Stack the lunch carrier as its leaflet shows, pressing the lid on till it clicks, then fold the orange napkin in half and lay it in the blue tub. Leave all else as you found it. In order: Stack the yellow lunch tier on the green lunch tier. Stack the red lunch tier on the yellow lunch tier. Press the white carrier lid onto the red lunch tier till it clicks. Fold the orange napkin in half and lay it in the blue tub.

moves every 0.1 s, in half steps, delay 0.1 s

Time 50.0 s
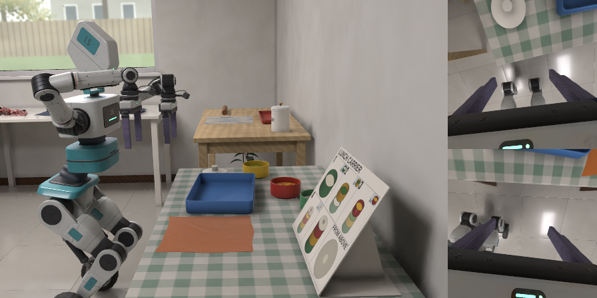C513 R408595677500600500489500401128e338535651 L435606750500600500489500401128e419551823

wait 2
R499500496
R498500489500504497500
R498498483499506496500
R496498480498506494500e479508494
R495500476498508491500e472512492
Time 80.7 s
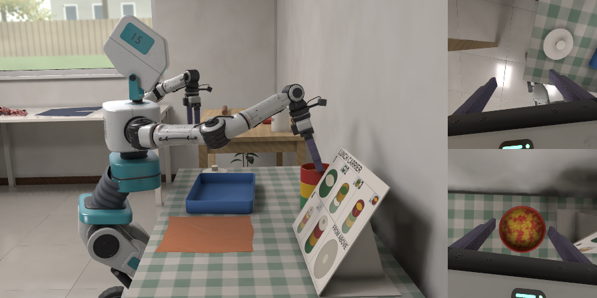C513 R579605626534594496487500401128e490572606 L459603784500600500531500405128e408559831

R453480562498492501460 L473470582e444500512
R439508582500488500460 L473468579e444496509
R435520586500486500500 L473468579e449494505
R433524588501486502500 L472470580e448488501
R433524588503486503461 L473470582e446478496
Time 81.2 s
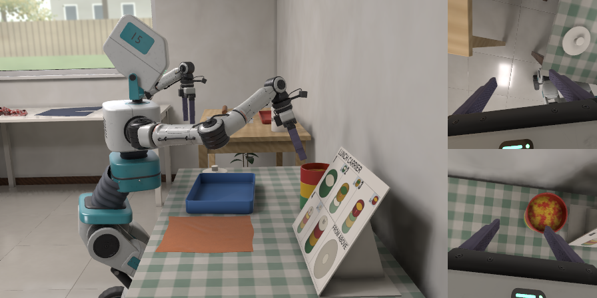C513 R563603648535594499498499400088e489573604 L451593808500600499531499405128e389560835

R433522588503486503500 L475472572e451472492
R433524588501486502500 L480476560e462472490
R433524588500486503500 L487484540e478482493
R433522588500486503500 L495494518e492492497
R434522589501484502500
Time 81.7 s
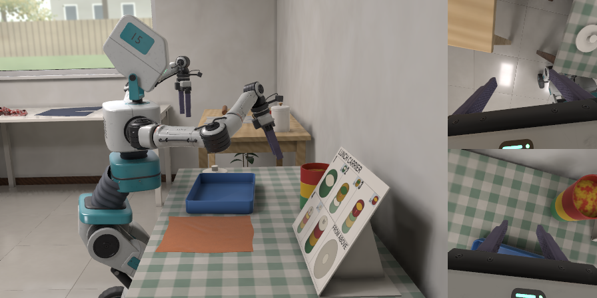C513 R545609672535594503511499401070e491576608 L447588822500600499531499405128e380555833

R435522586501484502500
R435522586501484502500
R434522589501482502500e518498542
R433522588501482502500e518490548
R435520586500484500500e519494555
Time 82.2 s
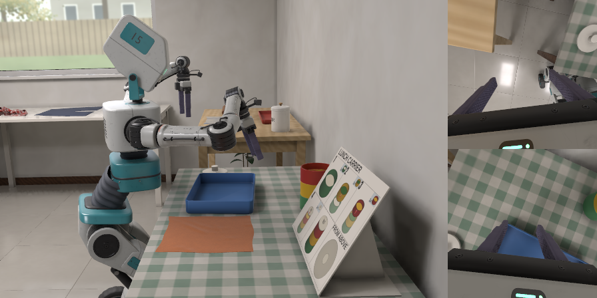C513 R526615696533594509527500404070e496576619 L447588822500600500531500405128e380554833

R435520586500484500500e518498564
R435522586501484502500 L500500500
R438522584501486502500
R439520580501488502500
R441518575500488500500
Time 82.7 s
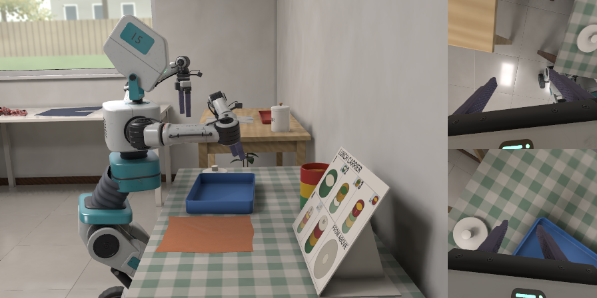C513 R511620717532594513538500408070e500576634 L447588822500600500531500405128e380554833

R446516571500490500500
R447516570501492502500
R447518570501492502500
R447518570500494500500
R447516570502494499500
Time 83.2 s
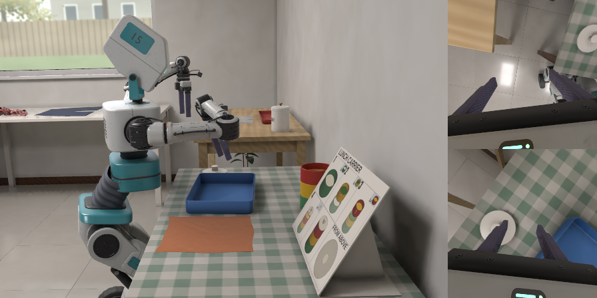C513 R495625737530594515546500411070e500577655 L447588822500600500531500405128e380554833

R452514563503494500500
R461512550501496502500
R475508532
R489504515502498499500
hold
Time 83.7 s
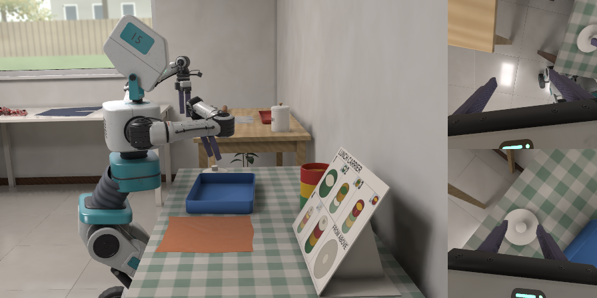C513 R485628750530594516549500413070e496577671 L447588822500600500531500405128e380554833

hold
hold
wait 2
R502500499
hold
hold
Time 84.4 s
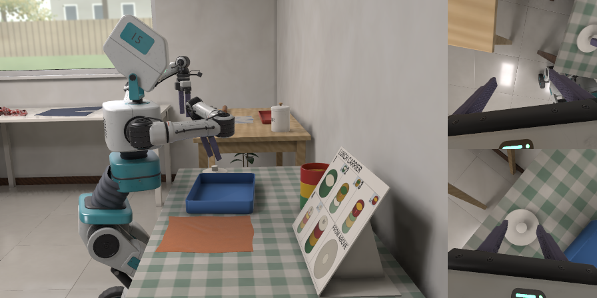C513 R485628750530594517549500413070e496577671 L447588822500600500531500405128e380554833

hold
R501520502
R501538502
R500546500
R500544500
R500540500e500526497
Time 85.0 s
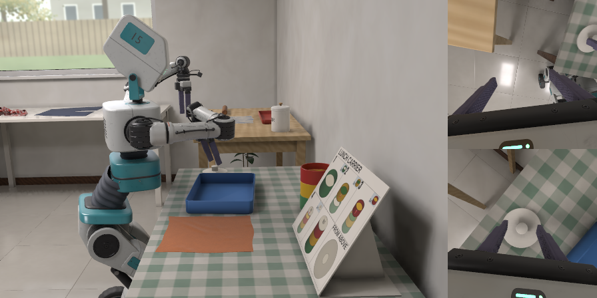C513 R486635750530594517549500413070e496580671 L447588822500600500531500405128e380554833

R502534499e499528498
R500520500e500512497
R500506500e500500500
hold
R500498500500500500460
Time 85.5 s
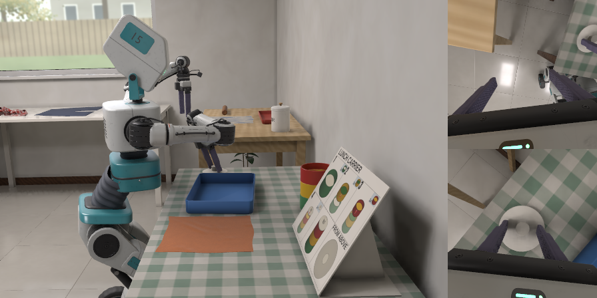C513 R486642750530594517549500413070e496585671 L447588822500600500531500405128e380555833

R500498500500500500460
R500500500500500500460
R500500500500500500460
R500500500500500500460
hold
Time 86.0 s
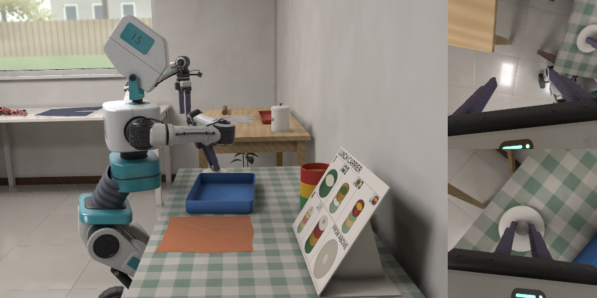C513 R486642750530594517549500413031e496585671 L447588822500600500531500405128e380555833

hold
hold
R502472499
R506444492
R520432472498504501500
R537432452498508501500
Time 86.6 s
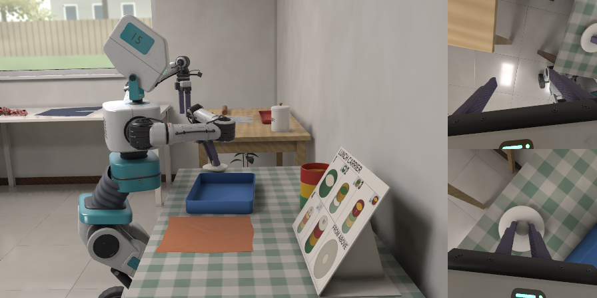C513 R488632748530594517548500412031e497579668 L447588822500600500531500405128e380555833

R550434435500510500500e516458433
R554436429500510500500e512450426
R556436427500512500500e508458424
R553438427500512500500e501454425
R555438426497512500500e494444426
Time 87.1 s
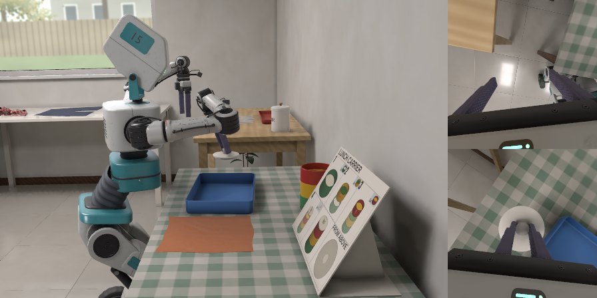C513 R502614728531594514539501408031e500567648 L447588822500600500531500405128e380554833

R556438427497512500500
R557440426500512500500
R558444423500512500500e482462431
R559450422499512498500e479464433
R561454420499514498500
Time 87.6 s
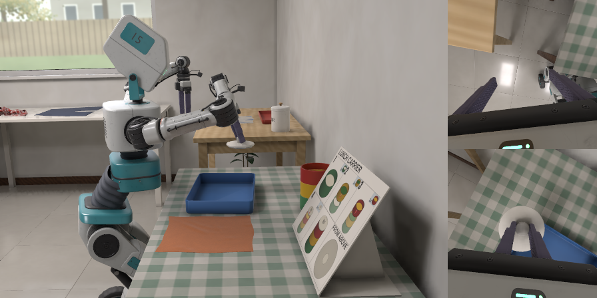C513 R518599707533594510529500404031e496557629 L447588822500600500531500405128e380554833

R562462416500514500500
R565468414500516500500
R567476412499516498500
R567484412499518498500
R567492412499518498500
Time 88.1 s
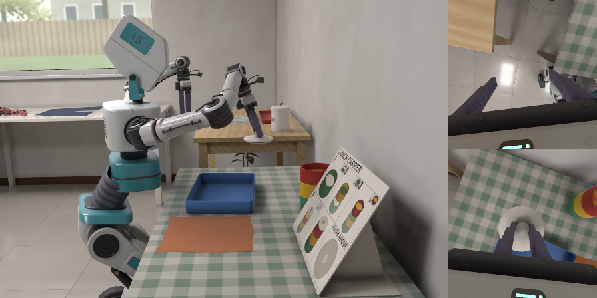C513 R536591684534594505514501401031e492558615 L447588822500600500531500405128e380554833

R566498411499518498500
R566504411499516498500
R567506412499514498500
R564506415500514500500
R561508420500512500500
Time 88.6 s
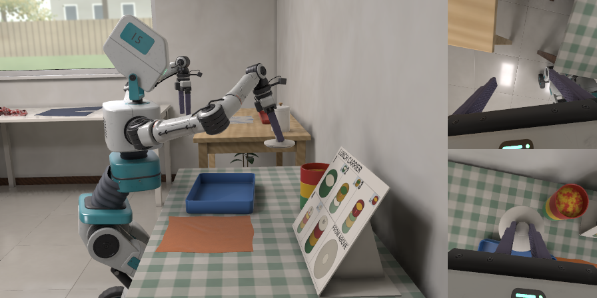C513 R552591662534594501501500400031e489561608 L447588822500600500531500405128e380554833

R557510426499510498500e491498487
R554510429499510498500e494500490
R553510430500508497500
R553514430499506498500
R553514430499506498500
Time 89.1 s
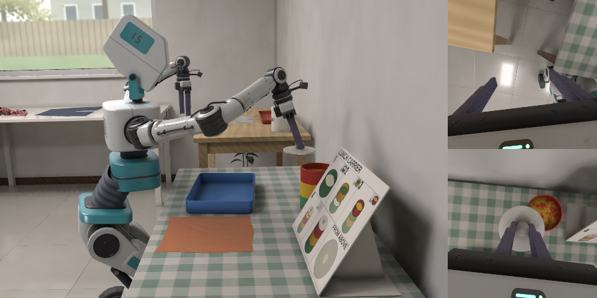C513 R567595641534594498492500400031e487562605 L447588822500600500531500405128e380554833

R551514434499506498500
R544512443499506498500
R533510455
R519504476
hold
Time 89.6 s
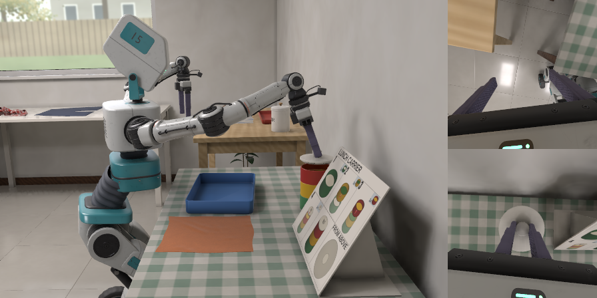C513 R579598626534594496488500401031e489563608 L447588822500600500531500405128e380554833

hold
hold
R501512502
R501524502
R500526500
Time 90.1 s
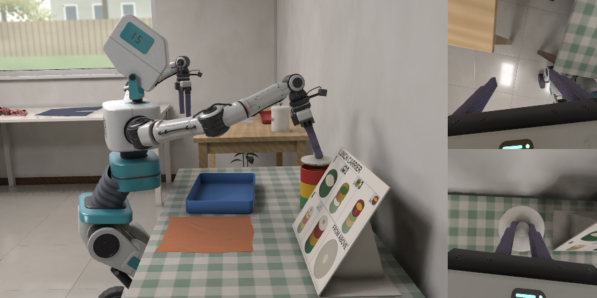C513 R579601626534594495488500401031e489564607 L447588822500600500531500405128e380554833

R500518500
R500514500
R500514500
hold
hold
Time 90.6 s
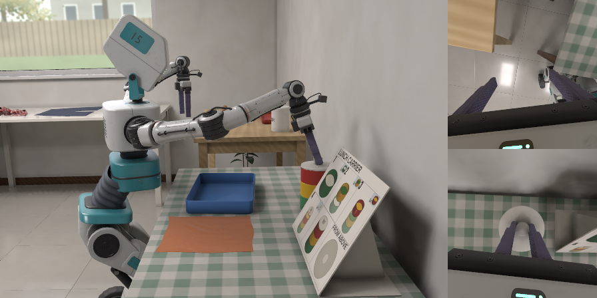C513 R579604625534594495488500401031e489566606 L447588822500600500531500405128e380554833

R501510502
R501518502
R503526500
R503532500501500502500
R503538500
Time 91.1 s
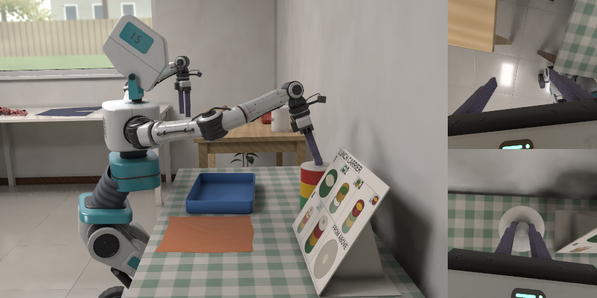C513 R579605625536593496488500401031e488566605 L446588822500600500531500405128e380554833

R504544502
R504546502
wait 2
R503544500
R503534500
R501522502
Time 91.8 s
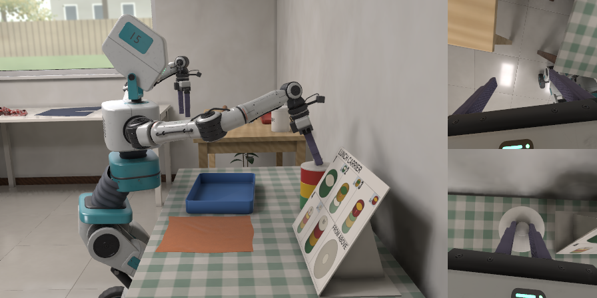C513 R579605625537593496488500401031e488567604 L446588822501600500531500405128e380554833

R501512502
R501500502
R501494502
R501490502
hold
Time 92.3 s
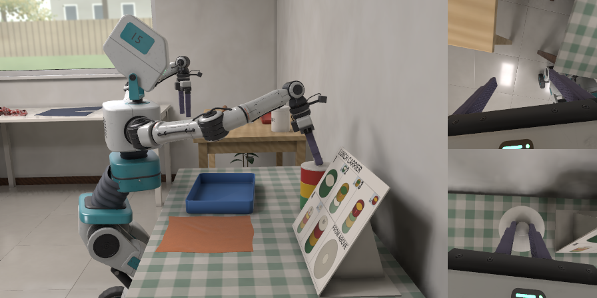C513 R579604625534594496488500401031e489566606 L447588822500600500531500405128e380554833

hold
hold
hold
R498502501
R498508501500500500529
R500508500
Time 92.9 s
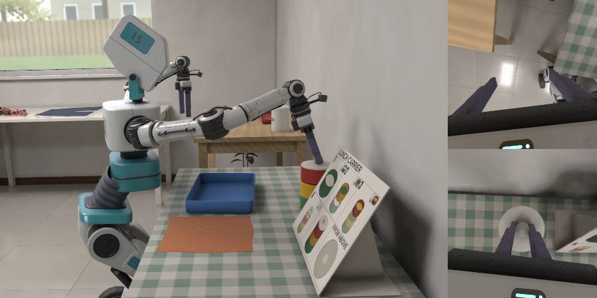C513 R579604626534594496488500401031e489566606 L447588822500600500531500405128e380554833

hold
hold
hold
hold
R498498501
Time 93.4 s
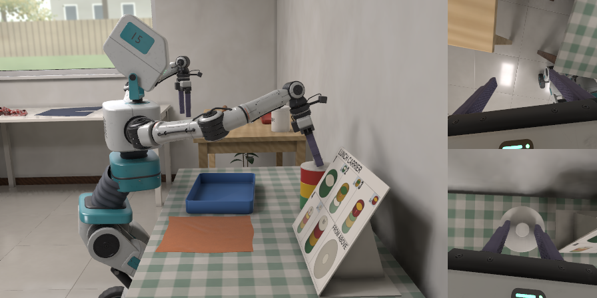C513 R579605626534594496488500401060e489566606 L447588822500600500531500405128e380554833

R500484500
R500464500
R500450500
R500446500
R500454500
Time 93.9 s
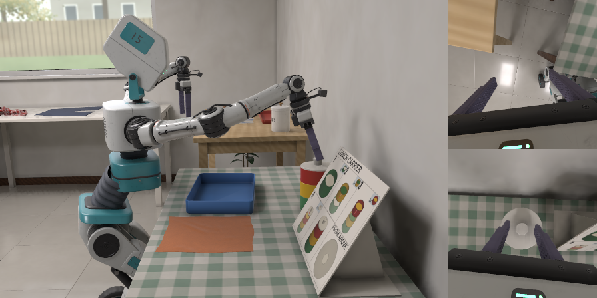C513 R579596626534594496488500401060e490561609 L447588822500600500531500405128e380554833

R500468500
R500484500
hold
hold
hold
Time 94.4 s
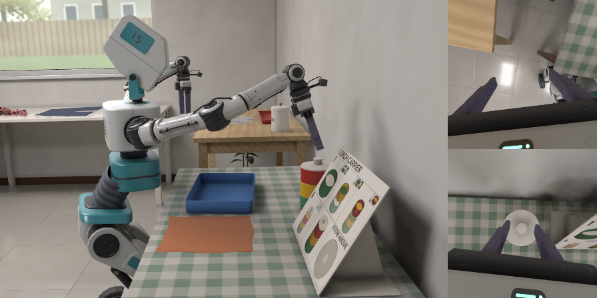C513 R579591626534594496488500401060e490559611 L447588822500600500531500405128e380554833

hold
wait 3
B496500500
B483500500
R499500498 B468500500
R495496497 B458500500
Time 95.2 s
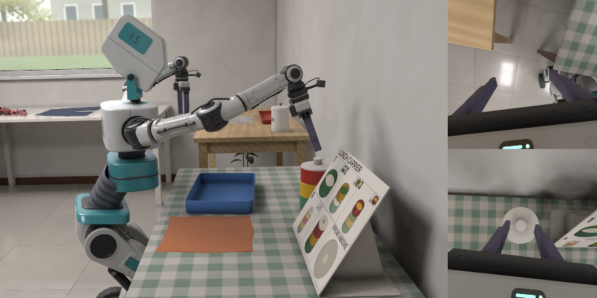C513 R575591624533594496488500401060e488559611 L443589820500600500531500405128e378554832

B459500500
B469500500
B485500499
B492500493
B484500480
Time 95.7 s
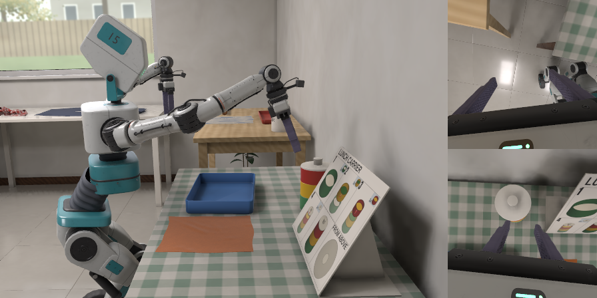C513 R558591618534594496487500401060e469559604 L427588815500600500531500405128e361554827

B468501465
R493494492 L496496495 B454502453
B445503445
B441503441
B442503441
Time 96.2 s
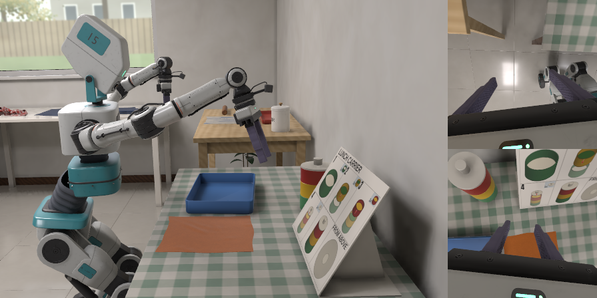C513 R518591579533594490469500405060e428559582 L425588797500600500513500401128e362554821

L500500500 B447503446
B456502455
B468501467
L501502502 B482500481
R504504502 B498500491
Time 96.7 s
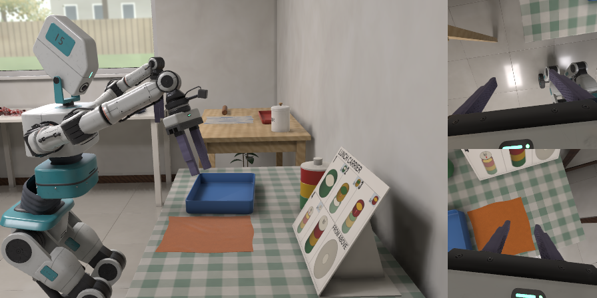C513 R478590554531594485456500410060e392559571 L419588783500600500498500400128e360554816

R505502503 L503502503 B513500489
B527500478
R500504497 L503500497 B540499465
B550498455
B556497448
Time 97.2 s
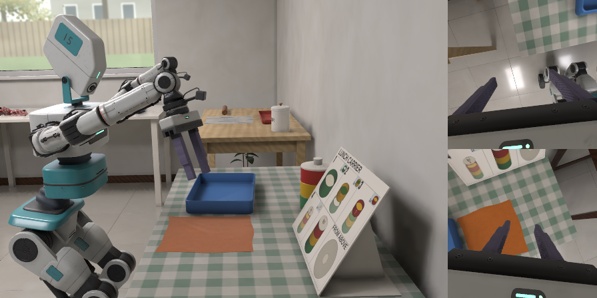C513 R480591538529594482447500416060e394559563 L445588772500600500488500401128e390554811

B559497445
R499500498 B559497445
B555497449
B547498456
B536499466
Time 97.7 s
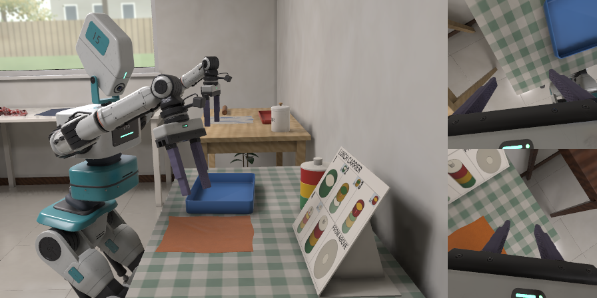C513 R479591507525594477431500428060e399559549 L490588743500600500468500405128e444554792

B524499478
R500496503 B510499490
R503498503 L497498503
hold
hold
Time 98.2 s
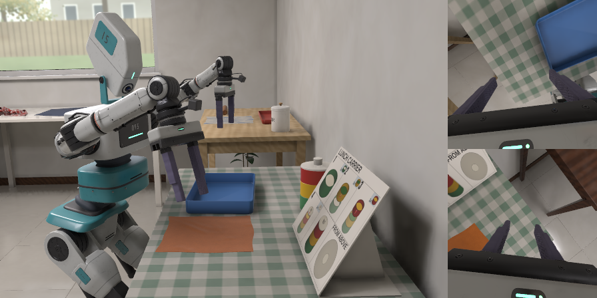C513 R478591501524594476428500431060e400559546 L498588736500600500465500407128e455554787

L502502499
R499500498
hold
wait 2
R500518516503508503494 L496508477501490502460
R501536534505518506500 L493518453501478502460
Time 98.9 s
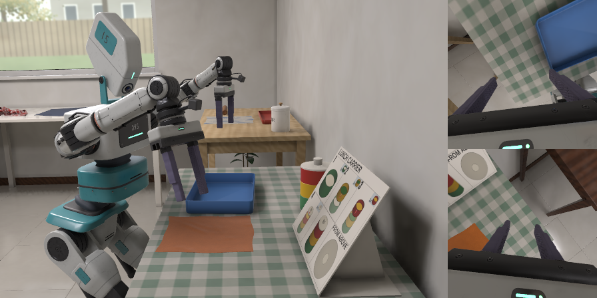C513 R478591501523594475427500431060e400559546 L498588736500600500466500406128e455554787

R503552546508524506500 L490526431500470503460
R502558554511528506500 L488528420498466504500
R500562558512532508500 L490528416500464503460e524466461
R502562557514532507500 L490526416500462503460e523462456
R503558556514530507500 L487526416498462504466
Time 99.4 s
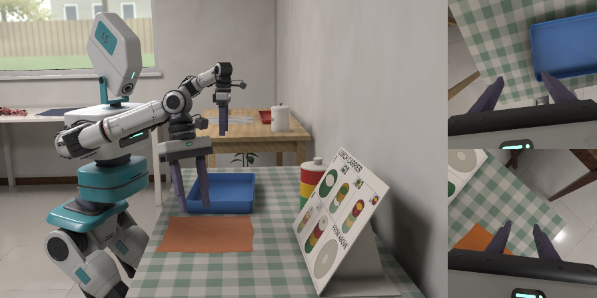C513 R478606515511597479412500452054e402566545 L495596716497600501496501400088e461546777

R502554554514530507500 L487526416497464505500
R502552554515532505500 L490524419498464504500
R502552551515532502500 L490522419497462503500e521474448
R505556554515532502500 L489520417497462503500e518474447
R506560559514530504500 L489520417495462504500e519480446
